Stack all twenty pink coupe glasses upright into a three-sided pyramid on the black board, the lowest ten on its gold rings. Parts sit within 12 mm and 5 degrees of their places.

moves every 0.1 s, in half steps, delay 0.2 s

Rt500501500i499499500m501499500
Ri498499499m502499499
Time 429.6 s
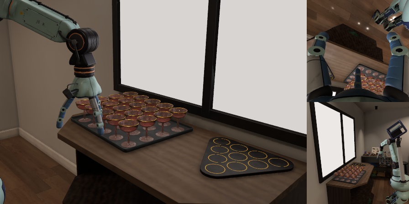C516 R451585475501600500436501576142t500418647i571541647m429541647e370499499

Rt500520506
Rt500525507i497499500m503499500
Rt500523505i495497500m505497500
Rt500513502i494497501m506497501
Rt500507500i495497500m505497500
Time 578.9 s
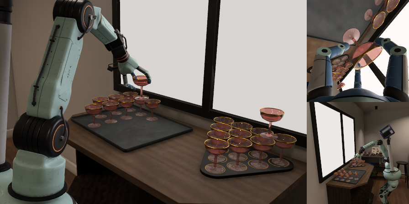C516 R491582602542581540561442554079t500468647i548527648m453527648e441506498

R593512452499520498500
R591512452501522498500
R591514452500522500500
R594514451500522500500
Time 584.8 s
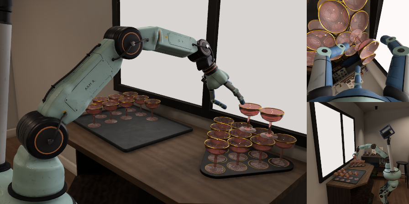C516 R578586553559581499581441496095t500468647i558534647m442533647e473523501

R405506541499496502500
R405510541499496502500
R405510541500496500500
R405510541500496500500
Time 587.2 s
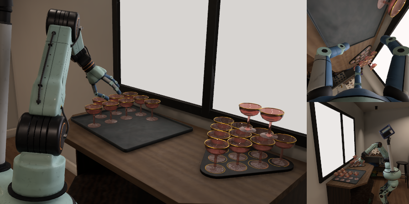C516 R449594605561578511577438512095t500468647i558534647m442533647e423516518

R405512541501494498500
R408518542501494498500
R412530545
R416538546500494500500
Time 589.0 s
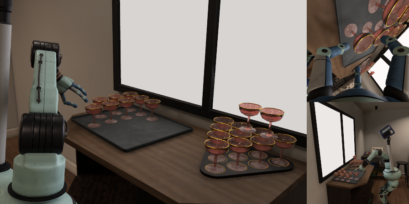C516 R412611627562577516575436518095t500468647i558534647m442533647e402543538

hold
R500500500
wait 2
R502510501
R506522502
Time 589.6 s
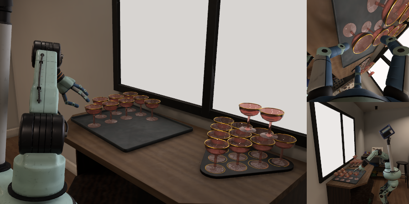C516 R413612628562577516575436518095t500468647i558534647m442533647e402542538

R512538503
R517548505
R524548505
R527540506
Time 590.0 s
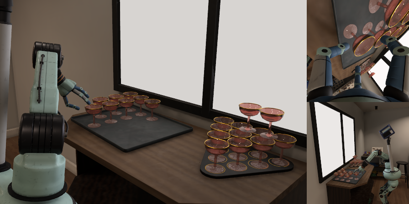C516 R415619628562577516575436518095t500468647i558534647m442533647e403545540

R524530505
R519520506
R513510504
R506504502
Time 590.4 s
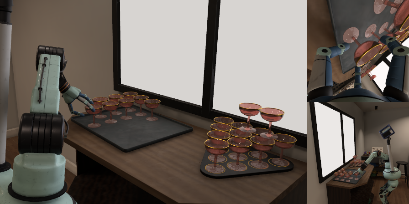C516 R420626629562577516575436518095t500468647i558534647m442533647e405548541

R502500501
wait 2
Ri494496501m506497501
hold
Ri494496501m506497501
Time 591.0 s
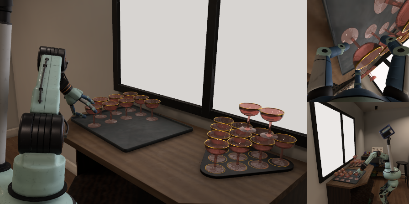C516 R421627630562577516575436518094t500468647i557533647m442533647e406548542

Ri494497501m506497501
Rm505497500
Ri496498500m504497500
Rm503498500
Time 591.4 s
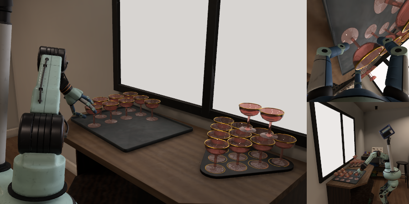C516 R421627630562577516575436518083t500468647i550529648m450529648e406548541

Rm504498500
Ri497498500m505498500
Rm506498500
Ri496498500m507498500
hold
Ri495499500m507499500
R500494500
R500486500
R501470498
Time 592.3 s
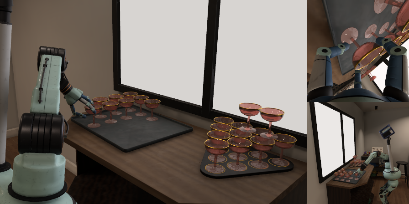C516 R421626630562577516575436518080t500468647i550528648m453527648e406548541

R504456495
R516446488501502498500
R532440482501506498500
R555446475498510499500
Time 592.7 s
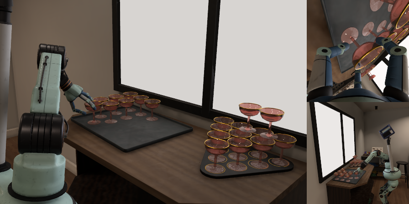C516 R422619629562577516575436518080t500468647i550527648m453527648e407543539

R574456468500510500500
R588466463500510500500
R597472460500510500500
R599478460498510499500
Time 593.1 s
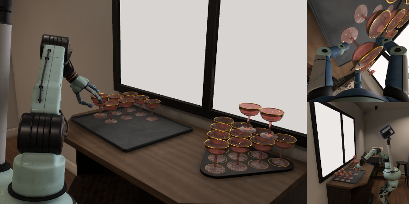C516 R435608623563577513576436513080t500468647i550527648m453527648e415533533

R599482462498508499500
R599484460500508500500
R599484460500508500500
R601486461500508500500
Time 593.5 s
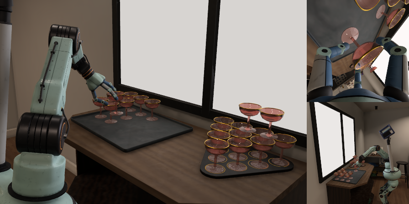C516 R457604614563577508576436509080t500468647i550527648m453527648e426525527

R601486461501508498500
R601486463501508498500
R601484463500510500500
R599484462498510499500
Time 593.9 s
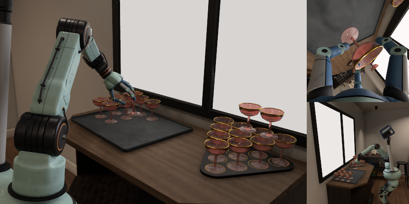C516 R480601606564577505577436504080t500468647i550527648m453527648e436520521

R601484463498508499500
R601486463500508500500
R601484463501510498500
R601484463501508498500
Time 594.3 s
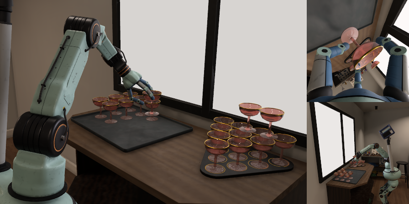C516 R502598597564577500577436499080t500468647i550527648m453527648e444519518

R601486463501508498500
R601484463501508498500
R601486463500506500500
R601488461500506500500
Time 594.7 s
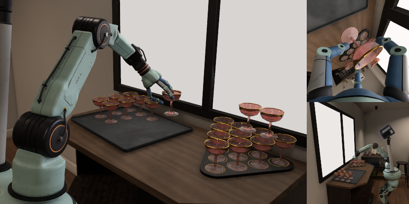C516 R524594589564577496576436494080t500468647i550527648m453527648e452521515

R599490460501506498500
R600488459501504498500
R598490458
R597494460499502498500
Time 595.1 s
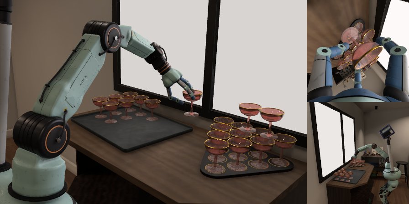C516 R547592580564577493576436490080t500468647i550527648m453527648e462524513

R592496463
R582500470
R570502475
R551502484
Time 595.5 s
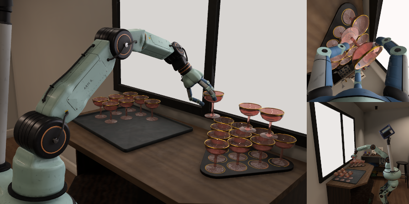C516 R570591571564577492576436490080t500468647i550527648m453527648e471530513

R531502493501502498500
R516502496
R507502498500500500500
hold
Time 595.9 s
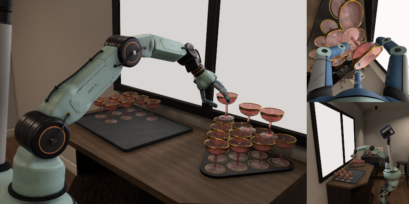C516 R578591568564576491576435489080t500468647i550527648m453527648e476535513

hold
hold
hold
hold
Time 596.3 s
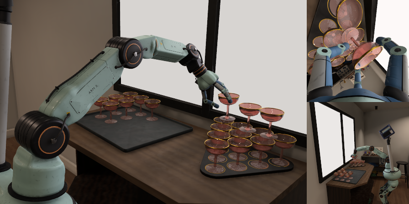C516 R578592568564576492576436489080t500468647i550527648m453527648e476535513

R502504501
R506508500
R509516498
R511520499
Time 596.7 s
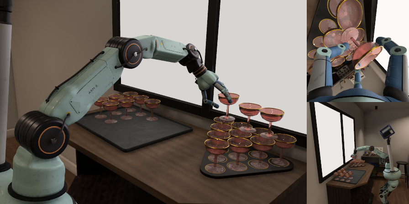C516 R579593568564576491576436489080t500468647i550527648m453527648e477536513

R509520498
R507518498
R504512499
R502506501
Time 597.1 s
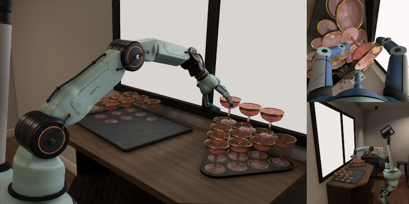C516 R581597568564576492576436489080t500468647i550527648m453527648e478538514

R500502500
hold
hold
hold
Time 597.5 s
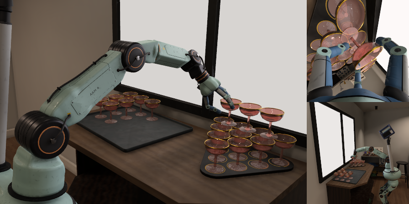C516 R581598568564576492576435489080t500468647i550528648m453527648e479539514

Ri506504499m494504500
hold
Ri506504499m494504499
Ri505503499m494503499
Rm494503499
Ri502502500
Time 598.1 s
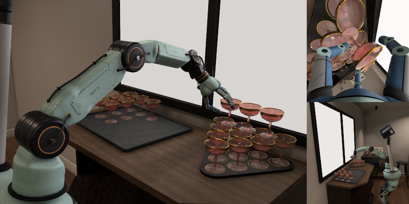C516 R581598568564576492576435489089t500468647i556532647m447531647e478539514

Rm496502500
Rm498501500
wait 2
R487494502
R470484504
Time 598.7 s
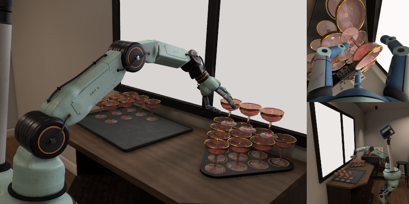C516 R581598568564576491576436489095t500468647i558534647m442533647e479539514

R454460507
R441442510500496500500
R428448518499486502500
R415464527501478504500
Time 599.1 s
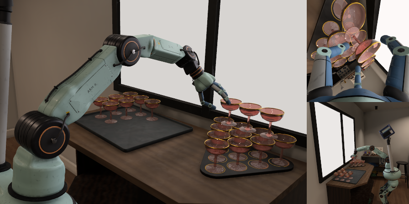C516 R572590569564576493575435490095t500468647i558534647m442533647e472530512

R407484533501472504500
R401498538500466506500
R403510540498466506500
R405516541498466506500
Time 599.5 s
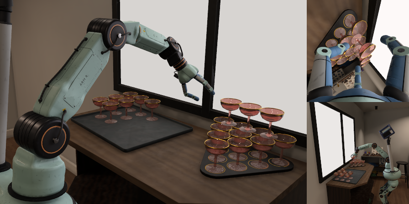C516 R552586577563578506577437506095t500468647i558534647m442533647e460518506

R404518543500466506500
R404520543500468506500
R405522541498468506500
R405520541498466506500
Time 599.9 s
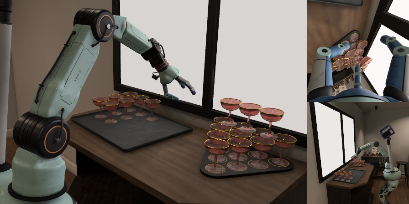C516 R530590587557580521575440526095t500468647i558534647m442533647e452512503

R403518540498466506500
R405516541499468504500
R402516542499468504500
R403514540497466503500
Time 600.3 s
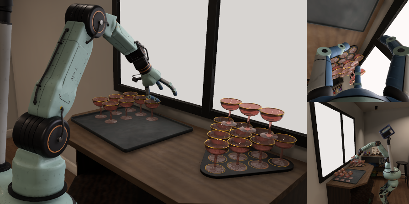C516 R506594597547582534567442547095t500468647i558534647m442533647e446509502

R403512540497466503500
R403510540498468506500
R403510538496468505500
R405512541497466503500
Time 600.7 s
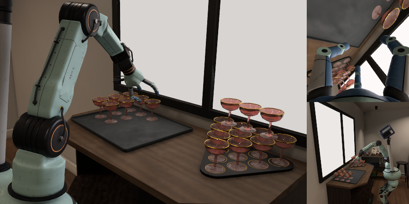C516 R487596605537583542556444562095t500468647i558534647m442533647e442508503

R404514543497466503500
R403514545497466503500
R405518547497466503500
R411524549499466504500
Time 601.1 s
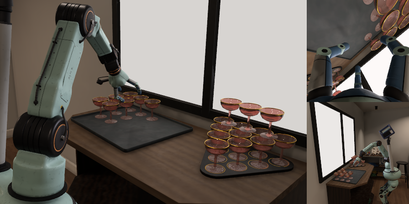C516 R462600616523585547536447577095t500468647i558534647m442533647e438510507

R420534552498466501500
R434538554498470501500
R457534546499480502500
R481528530501490502500
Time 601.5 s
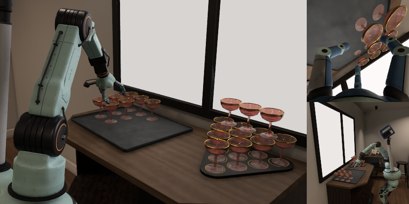C516 R446607627511586549518449584095t500468647i558534647m442533647e435516516

R494516515
R500506506500498500500
hold
hold
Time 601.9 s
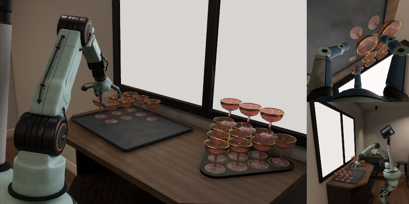C516 R444610630509586550516449585095t500468647i558534647m442533647e434519520

hold
R501510504
R501522511
R505536520
R506546529
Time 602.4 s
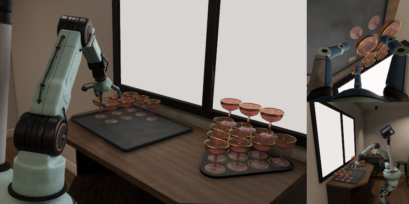C516 R444612631509586550516449585095t500468647i558534647m442533647e434521522

R505548533
R506542531
R505530526
R505520520
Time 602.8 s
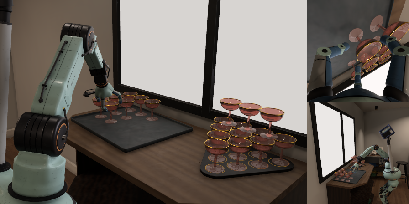C516 R446622638509586549516450585095t500468647i558534647m442533647e435529529

R504512514
R502504507
hold
R500500500
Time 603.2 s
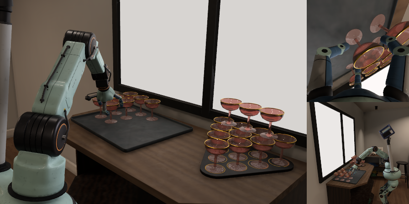C516 R446625641509586550516450585095t500468647i558534647m442533647e435533532

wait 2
Ri494496501m506497501
hold
Ri494496501m506497501
Ri494497501m506497501
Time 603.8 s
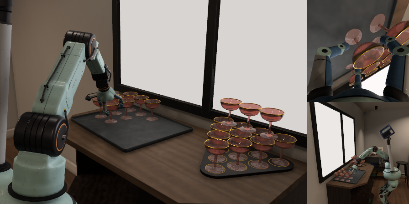C516 R446625641509586550516449585090t500468647i555531648m445532648e435533532

Ri495498500m505497500
Ri496498500
hold
Ri497498500m502499500
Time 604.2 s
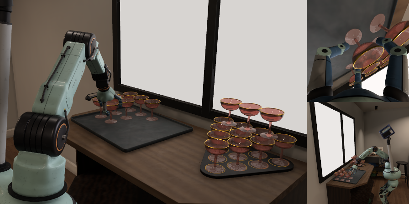C516 R446625641509586550516449585081t500468647i549528648m451528648e435533532

Rm503498500
Ri496498500
Ri495499500m504498500
hold
Ri495499500m505499500
R500494500
R500486500i494500500m506499500
R501470496
R505456489
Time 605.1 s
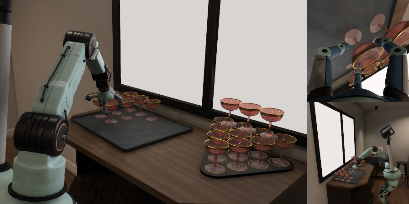C516 R446624641509586550516449585079t500468647i548527648m452527648e435532532

R515448477500502500500
R529448467500504500500
R548454452500504500500
R562464439500506500500
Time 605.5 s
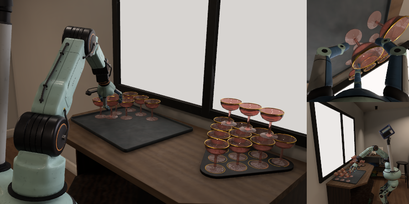C516 R449615638510586550517449585079t500468647i548528648m452527648e436525526

R570472433500508500500
R575476430500510500500
R577478431498510499500
R577480429498508499500
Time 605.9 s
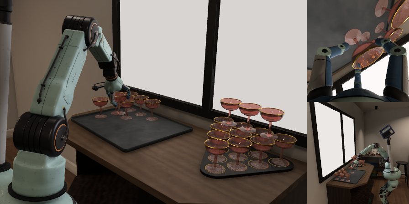C516 R463607624512586550521449583079t500468647i548528648m452527648e441516514

R577482429500510500500
R579484430500510500500
R579484430498510499500
R577482431498510499500
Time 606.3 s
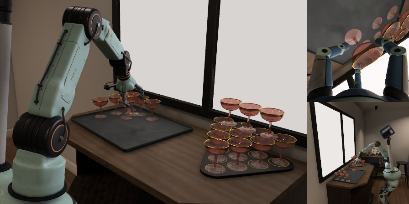C516 R480603609516586549527449581079t500468647i548528648m452527648e445510503

R575482428498510499500
R578482427498510499500
R578484427500510500500
R575484428500510500500
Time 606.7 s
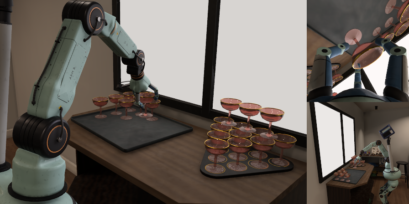C516 R500599591519586547533449579079t500468647i548528648m452527648e448506495

R573484428498510499500
R576482426499510498500
R576482425501510498500
R574484426500510500500
